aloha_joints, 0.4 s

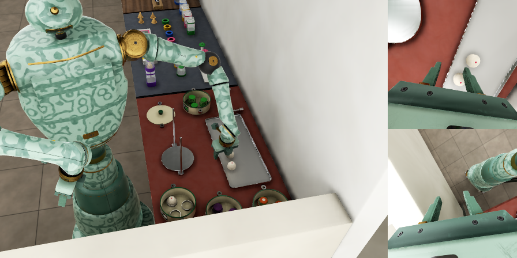R joints 108 20 -115 92 -108 111 -30, 430 -147 1159, -17 -29 -94, -85 52 0, 53. L joints 43 69 -89 74 -113 65 -14, 276 530 848, -22 2 -98, 6 100 1, 53. Torso joints 487. Base. Camera 1200 -96 2134, -62 32 -71, 45 89 2
[0.758, 1.206, -1.547, 1.297, -1.980, 1.141, -0.246, 0.49, 1.887, 0.353, -2.002, 1.598, -1.893, 1.938, -0.518, 0.49, 0.487, 0.000, 0.000, 0.000]

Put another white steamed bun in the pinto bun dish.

[0.691, 1.240, -1.517, 1.146, -1.832, 1.058, -0.469, 0.49, 1.887, 0.354, -2.002, 1.598, -1.894, 1.938, -0.519, 0.49, 0.487, 0.000, 0.000, 0.000]
